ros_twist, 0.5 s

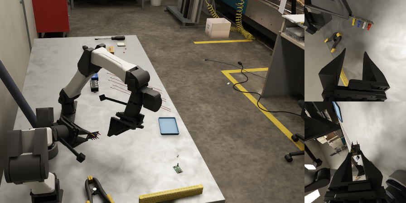R 174 -42 110, 56 70 -44, -43 -21 -88, 29. L 274 -40 121, -36 -37 -86, 45 74 -51, 52. Camera 275 -1005 865, 13 84 -53, 99 -12 5

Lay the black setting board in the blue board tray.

right_twist: {linear: {x: 0.041, y: -0.005, z: 0.053}, angular: {x: 0.65, y: 0.43, z: -0.54}}
right_gripper: {position: 0.019}
left_twist: {linear: {x: 0.066, y: 0.006, z: 0.095}, angular: {x: -0.30, y: 0.01, z: 0.29}}
left_gripper: {position: 0.052}
